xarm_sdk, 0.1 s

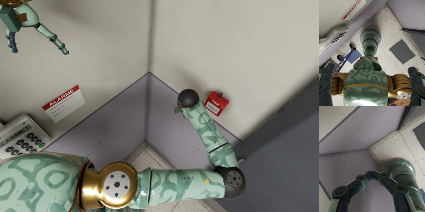R 308 -389 1354, 27 -13 -95, -93 -28 -23, 0, tips 0 -3 96, 0 2 97. L 248 -13 1710, 0 0 -100, 0 -100 0, 83, tips 0 50 96, 0 -49 97. Camera -66 -221 1989, 54 -10 -84, -5 -100 8
right.set_servo_cartesian([308.0, -389.4, 1353.7, -166.3, -11.3, -76.1])
right.set_gripper_position(0)
right.move_thumb(0.0, -3.1, 96.0)
right.move_index(0.0, 2.5, 96.7)
left.set_servo_cartesian([248.2, -13.4, 1709.6, -180.0, 0.0, 0.0])
left.set_gripper_position(850)
left.move_thumb(0.0, 49.7, 96.4)
left.move_index(0.0, -49.4, 96.7)

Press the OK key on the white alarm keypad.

right.set_servo_cartesian([299.9, -358.2, 1343.6, -165.0, -1.6, -75.7])
right.set_gripper_position(5)
right.move_thumb(0.0, -0.1, 94.0)
right.move_index(0.0, -4.5, 93.7)
left.set_servo_cartesian([248.0, -13.3, 1709.6, -179.9, 0.0, 0.0])
